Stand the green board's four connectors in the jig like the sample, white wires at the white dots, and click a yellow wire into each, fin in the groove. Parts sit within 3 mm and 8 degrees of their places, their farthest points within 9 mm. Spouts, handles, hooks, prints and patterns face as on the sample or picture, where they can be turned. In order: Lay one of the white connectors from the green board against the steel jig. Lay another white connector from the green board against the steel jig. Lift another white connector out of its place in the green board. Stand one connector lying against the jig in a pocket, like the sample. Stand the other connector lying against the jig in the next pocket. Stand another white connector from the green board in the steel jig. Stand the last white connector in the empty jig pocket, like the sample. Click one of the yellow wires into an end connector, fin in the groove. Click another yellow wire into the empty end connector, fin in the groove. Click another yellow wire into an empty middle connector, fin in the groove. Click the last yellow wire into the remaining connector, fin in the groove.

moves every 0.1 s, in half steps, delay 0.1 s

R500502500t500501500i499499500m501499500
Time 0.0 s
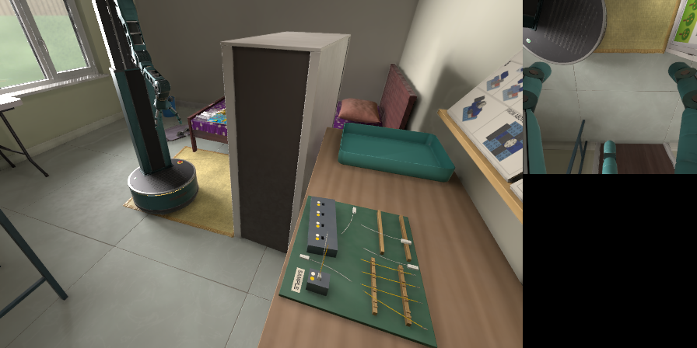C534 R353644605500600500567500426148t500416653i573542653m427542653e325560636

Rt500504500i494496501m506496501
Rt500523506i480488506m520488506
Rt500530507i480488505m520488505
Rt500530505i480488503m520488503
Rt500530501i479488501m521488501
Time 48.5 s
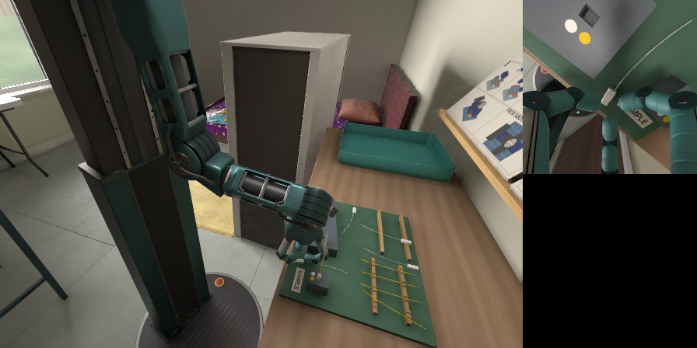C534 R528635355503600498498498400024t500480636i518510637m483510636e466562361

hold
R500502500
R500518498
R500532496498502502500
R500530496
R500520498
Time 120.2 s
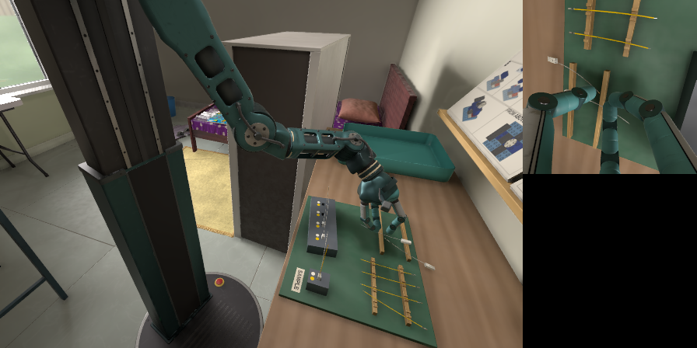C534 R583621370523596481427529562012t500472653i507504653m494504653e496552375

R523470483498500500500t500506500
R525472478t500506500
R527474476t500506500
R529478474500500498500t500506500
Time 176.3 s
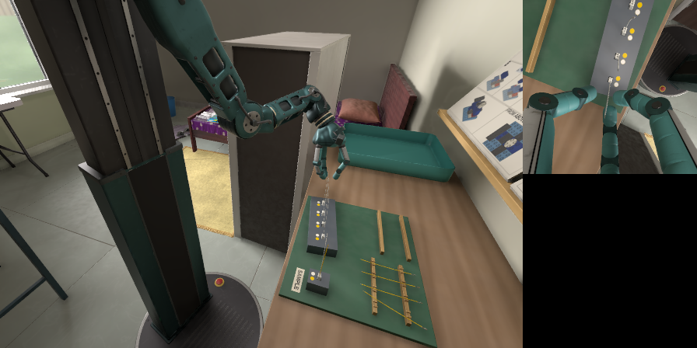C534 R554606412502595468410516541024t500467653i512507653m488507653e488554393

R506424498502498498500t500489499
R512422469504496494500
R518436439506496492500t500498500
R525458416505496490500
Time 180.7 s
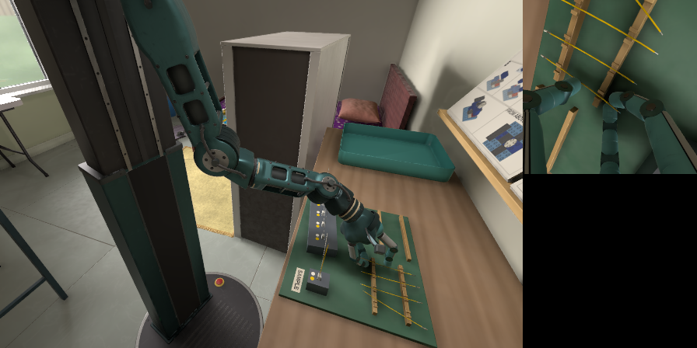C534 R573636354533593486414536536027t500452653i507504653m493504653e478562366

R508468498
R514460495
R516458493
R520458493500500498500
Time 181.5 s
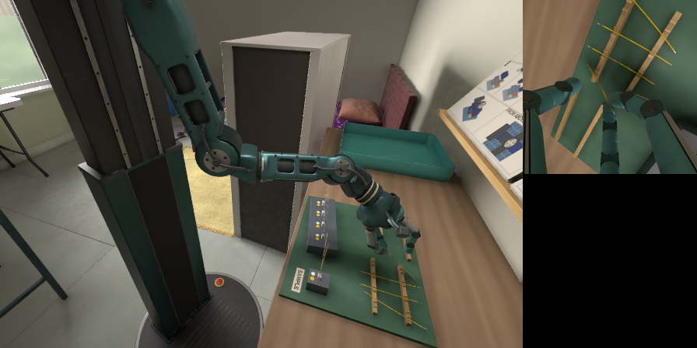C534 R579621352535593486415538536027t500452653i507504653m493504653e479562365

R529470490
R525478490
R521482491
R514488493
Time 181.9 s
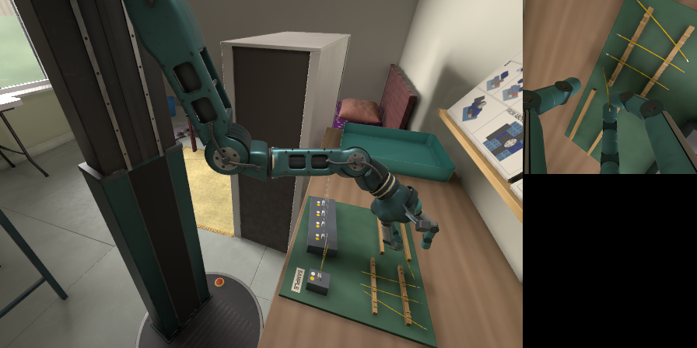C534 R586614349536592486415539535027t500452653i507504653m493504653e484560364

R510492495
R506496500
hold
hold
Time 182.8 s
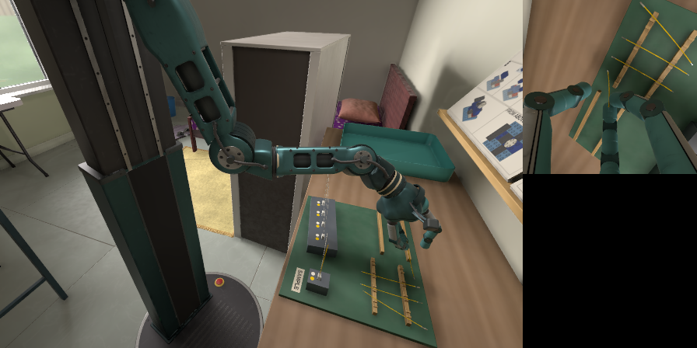C534 R588612349536592486415539535017t500467655i507504653m493504653e487559364

hold
Rt500512498
hold
Rt500501499
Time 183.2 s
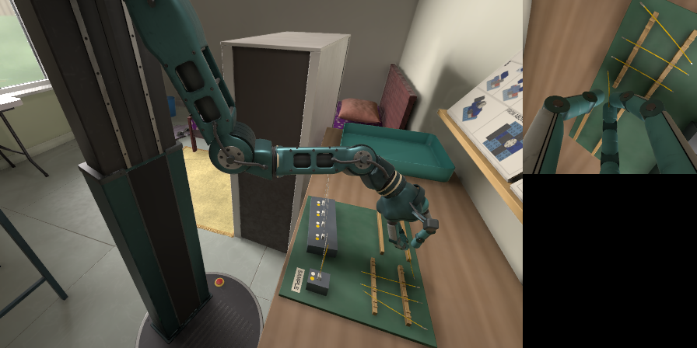C534 R588612349536592486415539535005t500484653i507504653m493504653e487559364

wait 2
R500500500512532495500t500505500i497498500m504498500
R500500500523562491500
R502498500519552491500t500505500
R502498500508522496500t500505500
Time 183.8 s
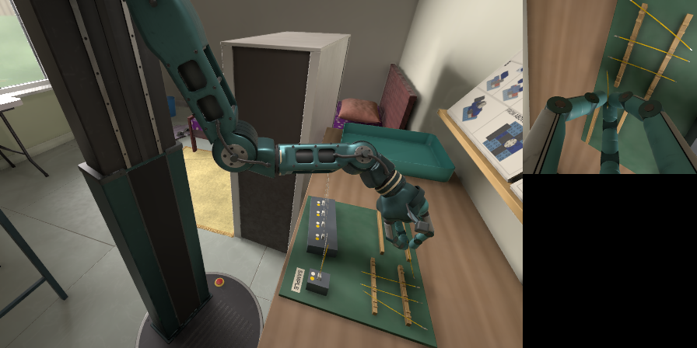C534 R588612349535592486426537557000t500488653i505503653m495503653e489559365

Rt500503498i495497497m505497497
Rt500506496i491495494m509495494
Rt500507495i488493492m512493492
Ri490495494m510495494
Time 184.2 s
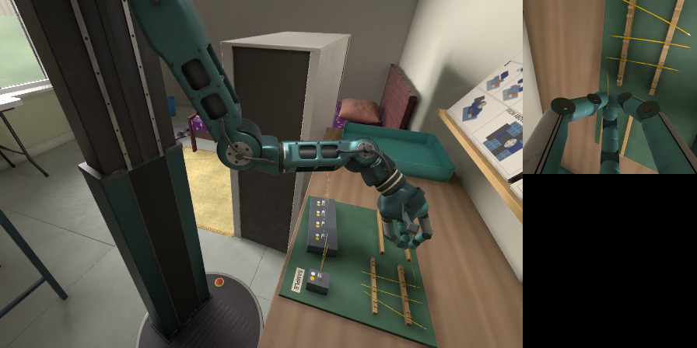C534 R588612349536592485433536565000t500489653i504503653m496502653e490558366

hold
hold
R500492500
R498482500
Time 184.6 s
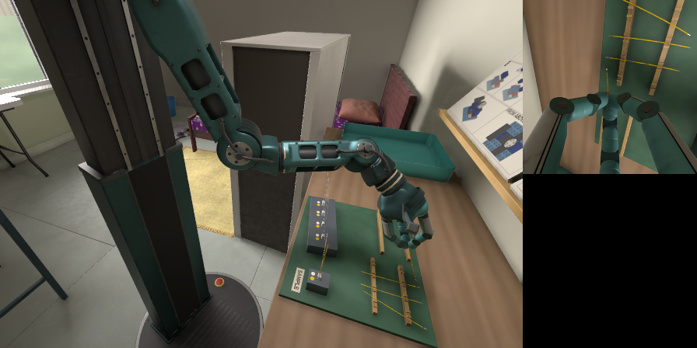C534 R588612349536592485433536565000t500489652i504502652m496502652e490558366

R492470502
R486462505
R488474505
hold
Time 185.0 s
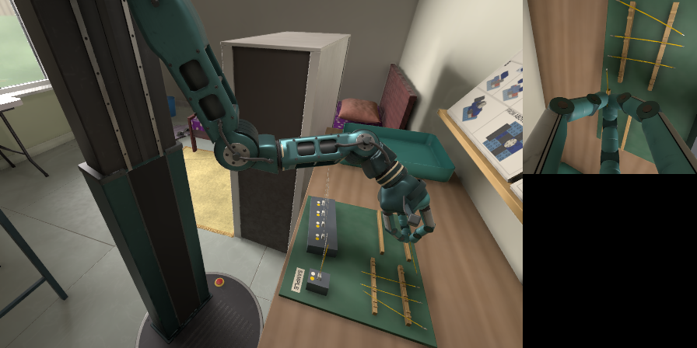C534 R587606349536592485433536565000t500489652i504502652m496502652e488559366

hold
hold
hold
hold
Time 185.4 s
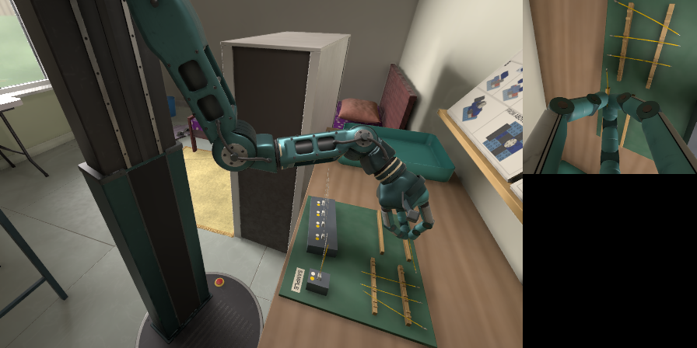C534 R586605349536592485433536565000t500489652i504502652m497502652e488559366

R502498500
hold
hold
hold
R498508498521524491500
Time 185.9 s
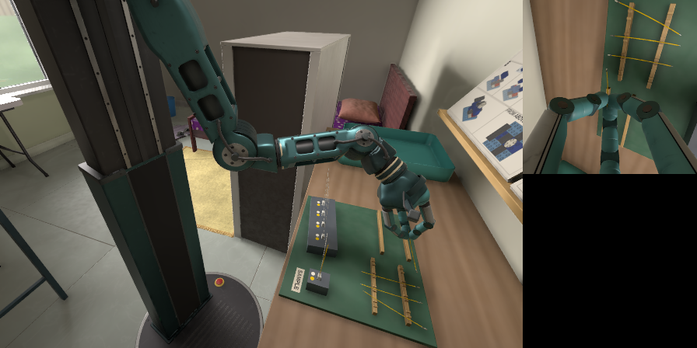C534 R586605349536592485433536565000t500489652i504502652m496502652e488559366

R496514498541546484500
R496514498549554481500t500506497i492495495m508495494
R496510498549556481500i492495495
R496508498547558483500i492495495m508495495
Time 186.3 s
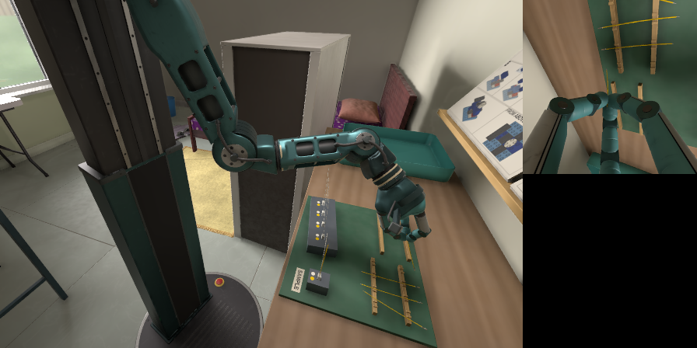C534 R586607350543590497457523587000t500489652i504502652m496502652e488559365

R498504502547558483500m508495495
R498500504545558481500m508495495
R496496504543560483500
R494494506543560483500
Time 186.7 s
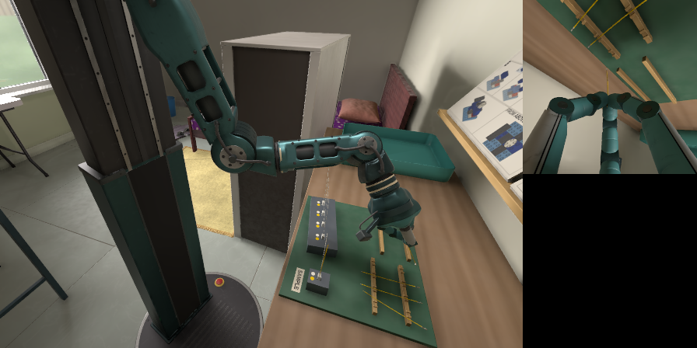C534 R586608350556583507500492600000t500489652i504502652m496502652e487559364

R494492508543560483500
R491492513543562485500
R487488517543562487500
R483488521543562489500
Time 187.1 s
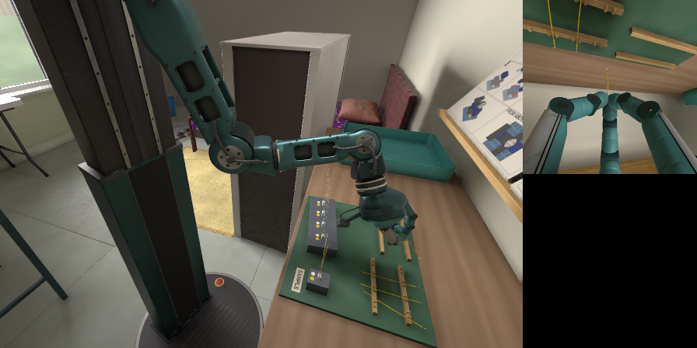C534 R585606351567574504535463586000t500489652i504502652m496502652e486560365

R481488525544562491500
R480486531542562494500
R476484535542564496500
R472484540542564498500
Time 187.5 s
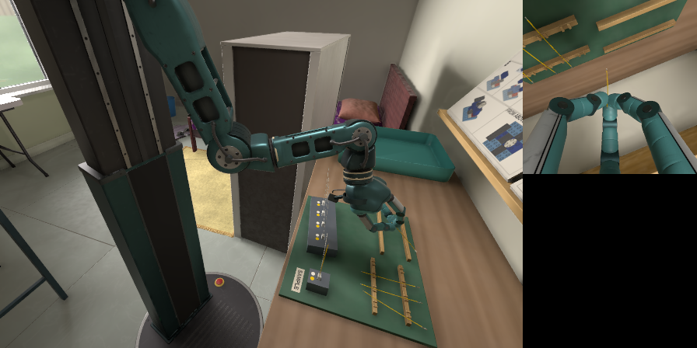C534 R581603357572569493566436539000t500489652i504502652m496502652e485560366

R470482542540566498500
R469482544538566500500
R469482544538566500500
R471482544536568500500
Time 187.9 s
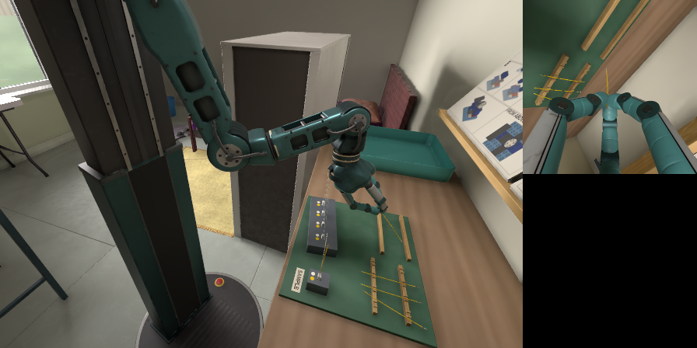C534 R574600366566572479570431484000t500489652i504502652m496502652e484560368

R471484544534568502500
R467488544532568506500
R464490542533570510500
R467492544533570510500
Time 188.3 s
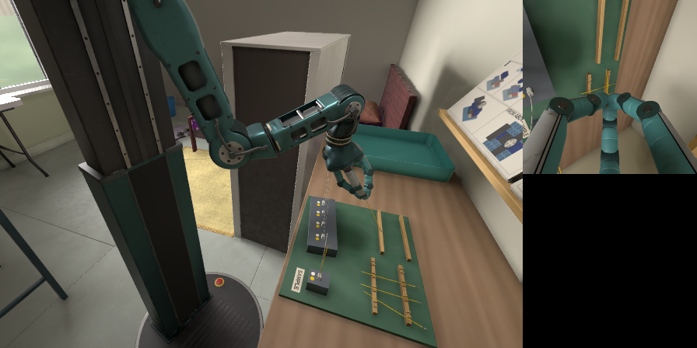C534 R568597375554578469554440441000t500489652i504502652m496502652e484560370

R469492546531570510500
R473494550531568512500i493495495m508494495
R475494554533568514500
R479492557535568516500
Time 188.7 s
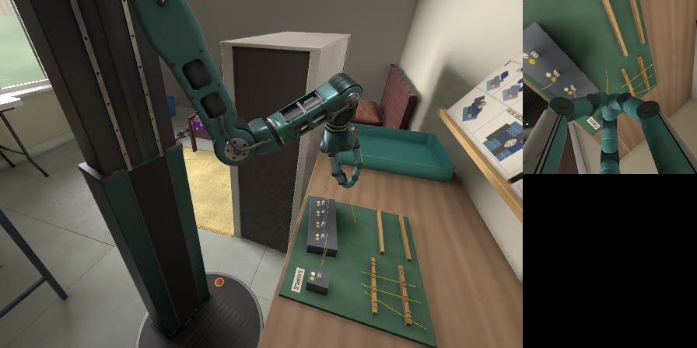C534 R559595386527591468513463408000t500489652i504502652m496502652e486559372

R484490561535566516500i493494495m507495495
R486494561533564518500i493494495m507495495
R489500555531556516500i493494496m507495495
R496512540519534509500i493494496m507494495
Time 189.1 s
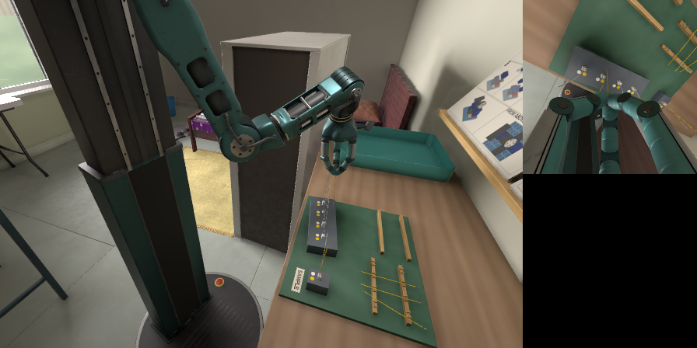C534 R555594400502599484468486406000t500489652i504502652m497502652e489558374

R499522522506512504500i493494496m507494495
R500516508i493494495m507494495
Ri493494495m507494495
hold
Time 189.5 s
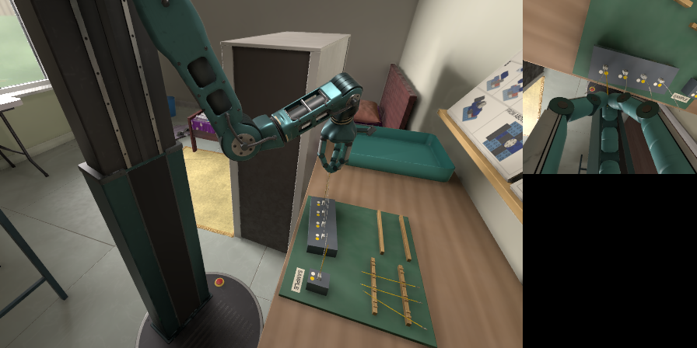C534 R554597406496600493455492411000t500489652i504502653m497502652e489558375

hold
R502502496
R502502494
R502502496i491495494m508495495
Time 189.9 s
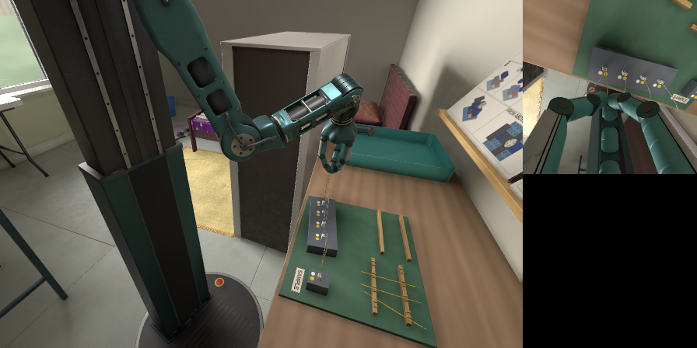C534 R554597405496600493455492411000t500489652i504502653m497502652e489558375

hold
hold
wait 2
R498502502
hold
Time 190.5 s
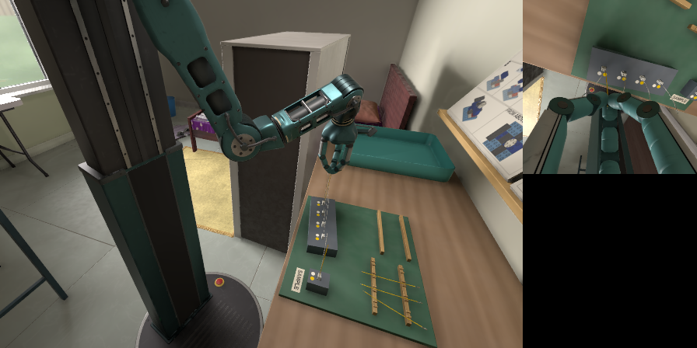C534 R555597405496600493455492411000t500489652i504502652m497502652e489558374

R498504500
R498504498
R498504498
R500504500
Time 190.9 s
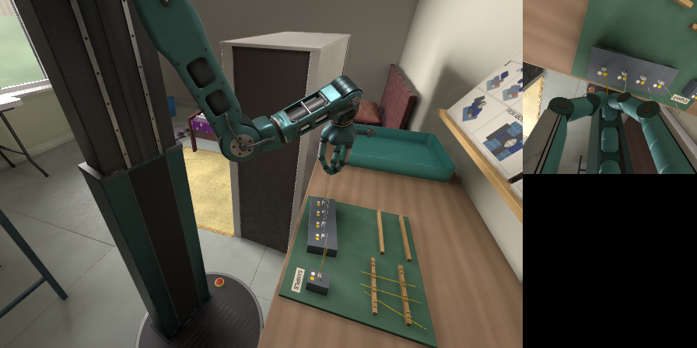C534 R554598405496600493455492411000t500489652i504502652m497502652e488558374

R500506500
hold
R500502500
hold
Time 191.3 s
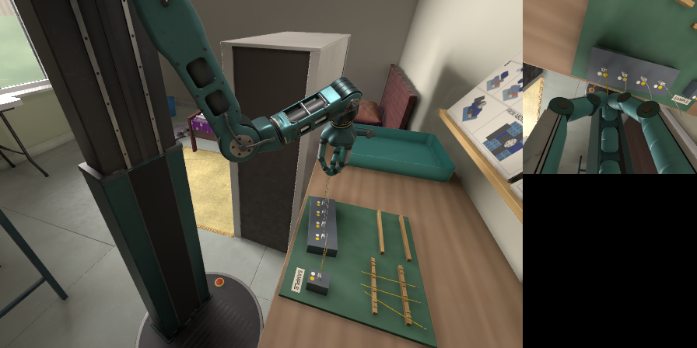C534 R554599405496600493455492411000t500489652i504502652m497502652e488558374

hold
Rt500507497i490494494m510495494
R500504500i489494493m511494493
R500510498
R500512498t500508496
R500512500
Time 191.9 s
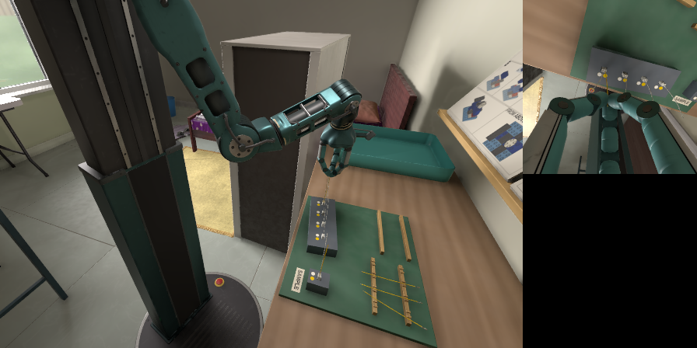C534 R554600405496600493455492411000t500489652i504502653m497502652e488559374

R500512500t500505498i492495495m507496496
R500512500
R500510500
hold
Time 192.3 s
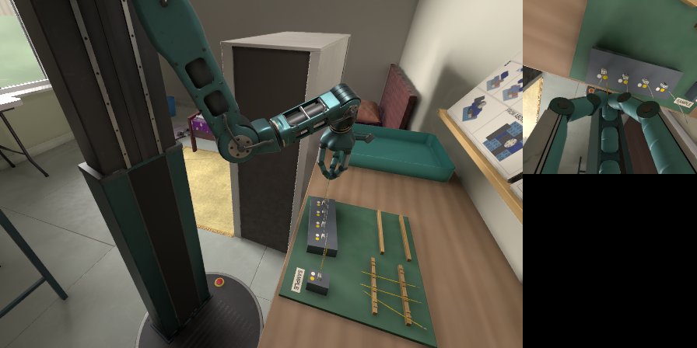C534 R554602405496600493455492411000t500489652i504502653m497502652e487559374

Rt500506497m508495495
Ri490494494m509495494
Rt500507496i489494493m510494493
Rt500508496i488493492m511494493
hold
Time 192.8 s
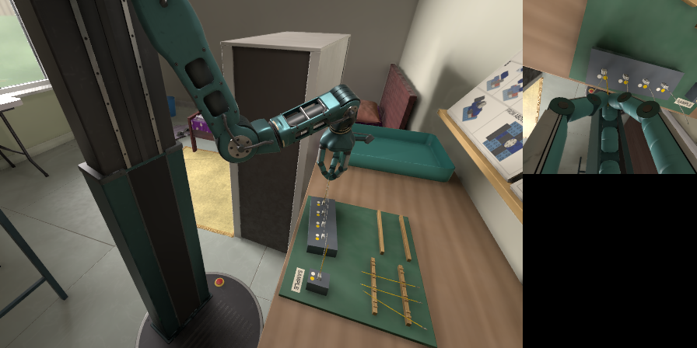C534 R554603405496600493455492411000t500490652i505503653m497502652e487559374

Rt500505498i489494494m508495495
Ri490494494m507496496
Rt500494501i503501500m497501500
Rt500495501
Ri503501500m497501500
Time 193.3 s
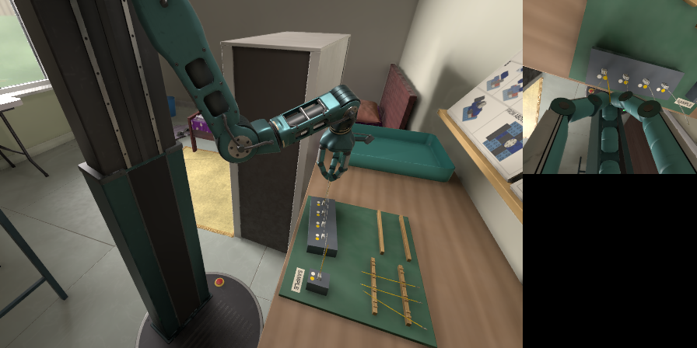C534 R554603405496600493455492411000t500490652i507504654m496502652e487559374

Ri503501500m497501500
hold
Ri503502500m497501500
hold
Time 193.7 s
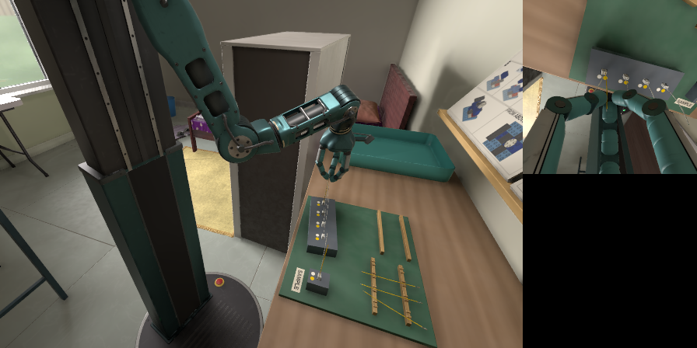C534 R554603405496600493455492411006t500487652i511506654m493504652e487559374

Ri502501500m497501500
Ri501501499m497501500
hold
Ri500500499m497501500
Ri499499499
Rm497501500
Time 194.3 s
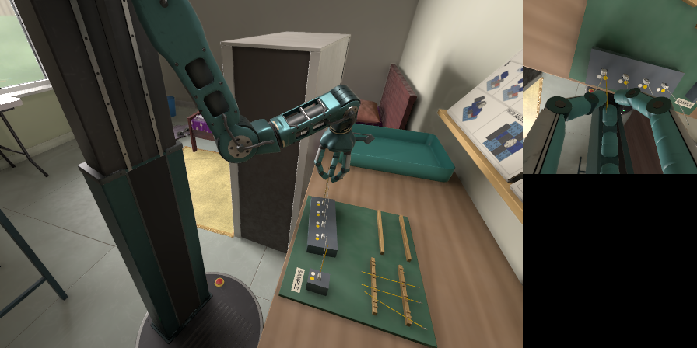C534 R554603405496600493455492411011t500486652i513508653m489506652e487559374

R500484500m491505500
R502452500m490506500
R510442491496488496500m490506500
R516466471485466489500m488507501
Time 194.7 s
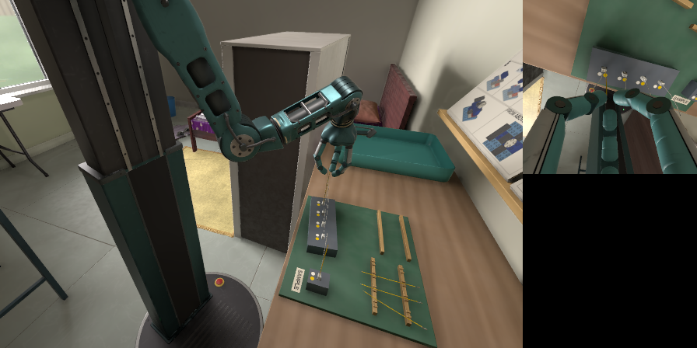C534 R555596405497600493456492411017t500486652i512507653m481511652e488558374

R523490455477448483500m487508501
R529504446475440481500m486508501
R531508442473438484500m486508500
R532512438473438488500m490506500
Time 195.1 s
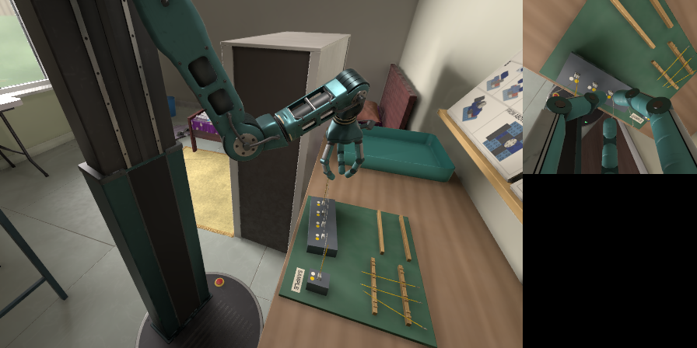C534 R561594395515597479491480402028t500486652i512507653m467519653e490558374

R532514438475438489500
R532520434476438493500
R532526426474438496500
R531532420474438498500
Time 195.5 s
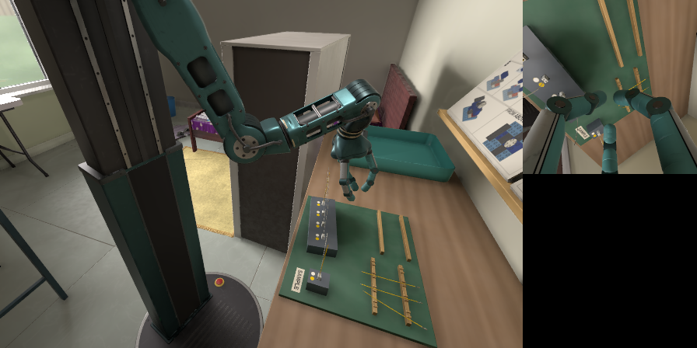C534 R568598380533590472533461414034t500486652i512507653m459524653e492557371

R527538414474438502500
R523546409472438506500
R511552409473438512500
R495556414475438520500
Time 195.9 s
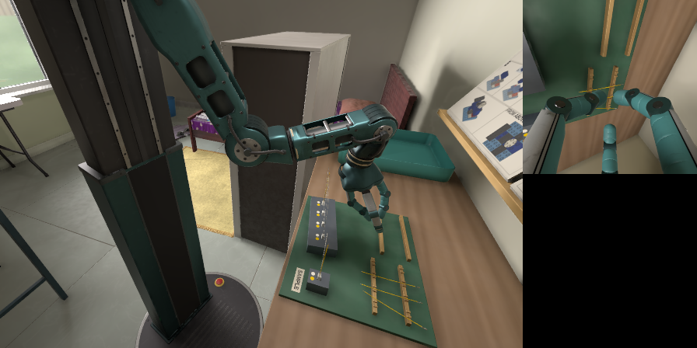C534 R574607361544586473567449447034t500486652i512507653m459524653e494556366

R484554425477440523500
R476550437479442525500
R477546451479440525500
R486540467479438523500
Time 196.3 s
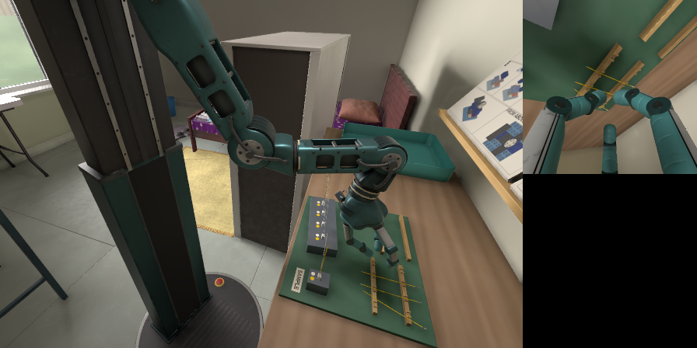C534 R570618347540589477588456485034t500486652i512507653m459524653e497555362

R497532482481438519500
R504524496483436517500
R506518508485436515500
R511514517485436515500
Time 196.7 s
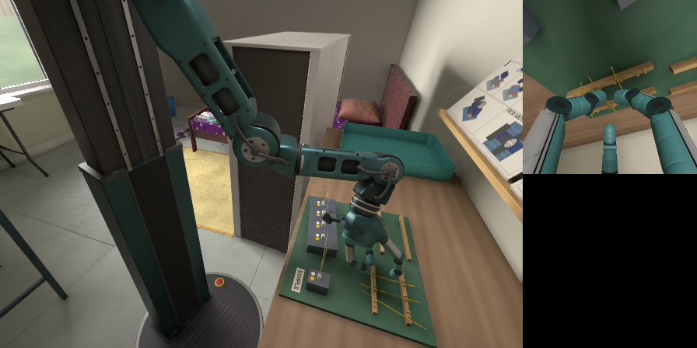C534 R569626342536592484588473539034t500486652i512507653m459524653e499554362

R511510517487448511500
R505504510494474504500
hold
R500500500500500500500
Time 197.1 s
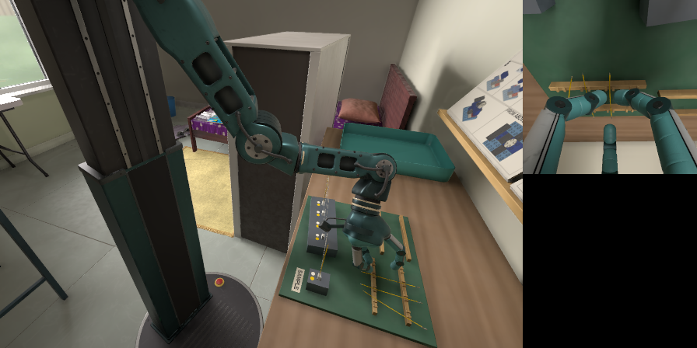C534 R570627345534593488574482565034t500486652i512507653m459524653e500553364

R500500500
hold
R500510500
R500536500
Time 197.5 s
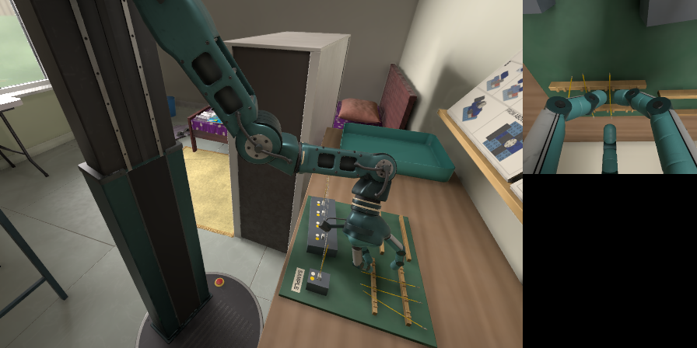C534 R570628345534593488574482565034t500486652i512507653m459524653e500553364

R502548500
R500538500
R500522500
R500510500
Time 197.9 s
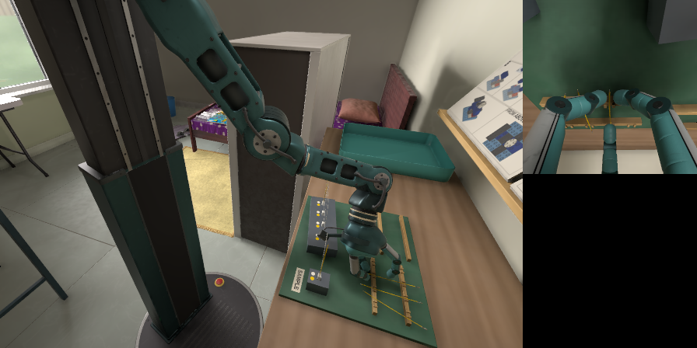C534 R570636345534593488574482565034t500486652i512507653m459524653e504551364

hold
Rt500499500
hold
Rt500505500i495497500
Rt500506500
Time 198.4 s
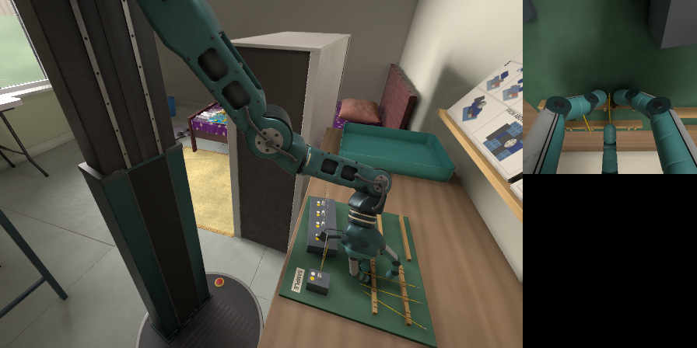C534 R571637345534593488574482565034t500486652i512507653m459524653e505550364

hold
hold
hold
Rt500501500i498499499
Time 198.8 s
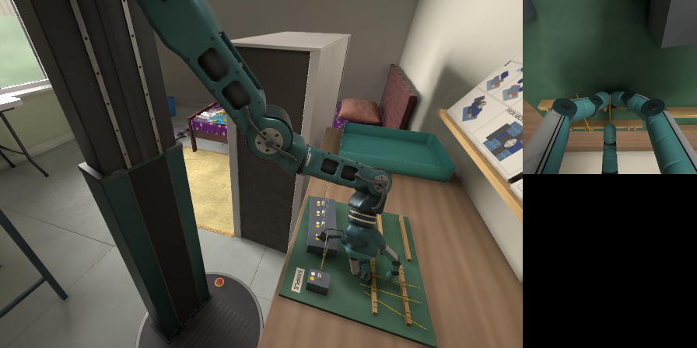C534 R571637345534593488574482565027t500491653i508505653m459524653e505550364

hold
Rt500502500i497498499
Rt500502499i497498498
hold
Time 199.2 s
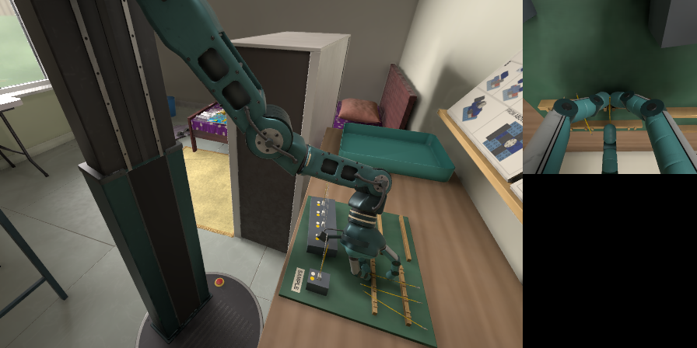C534 R571637345534593488574482565026t500492653i507504653m459524653e505550364

Ri499500499
Rt500499500i501500500
hold
hold
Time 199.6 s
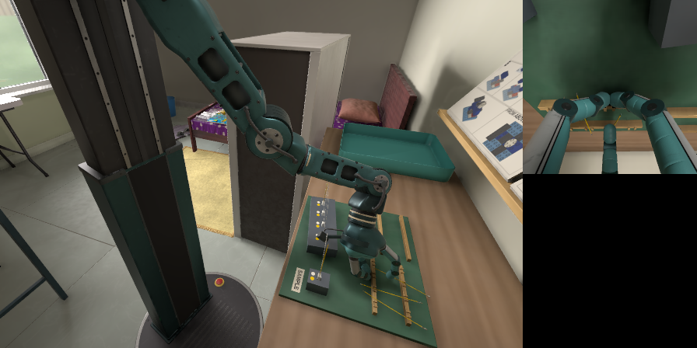C534 R571637345534593488574482565026t500491653i507504652m459524653e505550364

hold
Rt500501500
hold
hold
